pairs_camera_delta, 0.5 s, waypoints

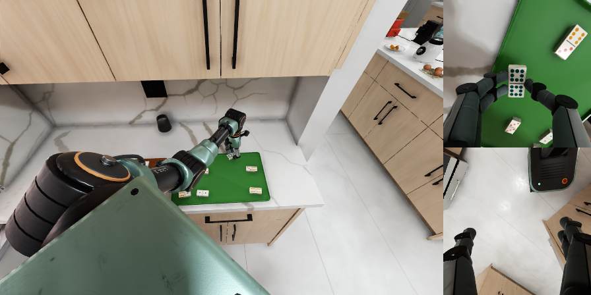R 322 519 430, 8 69 72, -73 -46 52, 126, tips 0 -75 146, 12 74 147, -12 74 147. L 55 35 912, 0 65 76, 44 68 -58, 23, tips 0 19 145, 12 -20 147, -12 -20 146. Base. Head 40 50. Camera 783, 0 -65 -76

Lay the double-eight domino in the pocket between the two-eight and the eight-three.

R: position x=+0 y=+0 z=+0 index index_x=+0 index_y=+0 index_z=+0 middle middle_x=+0 middle_y=+0 middle_z=+0 | L: position x=-6 y=+0 z=+0 rotation rx=-0.1 ry=-9.0 rz=-10.5 grip=-15 thumb thumb_x=+0 thumb_y=-8 thumb_z=-3 index index_x=+0 index_y=+7 index_z=-2 middle middle_x=+0 middle_y=+6 middle_z=-2 | base forward=+0 left=+0 turn_left=+0.0 | head pan=-0.1 tilt=+0.0
